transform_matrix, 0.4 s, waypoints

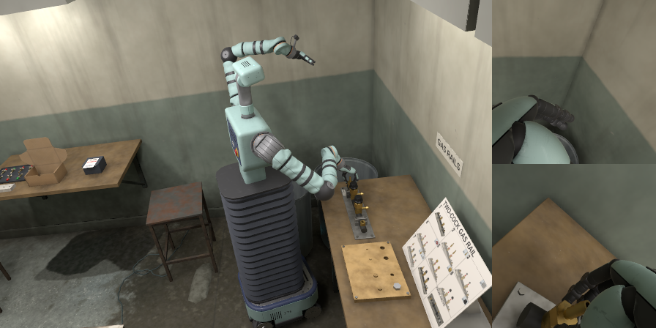R 448 -132 55, 0 1 -100, 86 -50 0, 17, tips 12 23 104, 19 54 105, 3 52 105. L 426 238 597, 65 -54 -53, -41 -84 36, 81, tips 13 10 103, 18 -89 104, 3 -89 105. Base. Camera -291 -1665 1287, 12 84 -53, 96 -24 -16
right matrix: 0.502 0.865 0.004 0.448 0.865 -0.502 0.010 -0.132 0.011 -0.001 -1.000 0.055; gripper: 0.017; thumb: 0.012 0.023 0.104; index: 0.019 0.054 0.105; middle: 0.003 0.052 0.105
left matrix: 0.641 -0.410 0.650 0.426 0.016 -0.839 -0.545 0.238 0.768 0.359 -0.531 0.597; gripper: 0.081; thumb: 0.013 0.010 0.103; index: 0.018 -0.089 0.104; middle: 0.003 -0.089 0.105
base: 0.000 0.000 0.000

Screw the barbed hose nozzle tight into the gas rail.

right matrix: 0.583 0.813 0.000 0.448 0.813 -0.583 -0.003 -0.132 -0.002 0.001 -1.000 0.055; gripper: 0.003; thumb: 0.017 0.044 0.097; index: 0.017 0.041 0.101; middle: 0.003 0.048 0.103
left matrix: 0.641 -0.410 0.649 0.426 0.015 -0.839 -0.544 0.238 0.768 0.359 -0.531 0.597
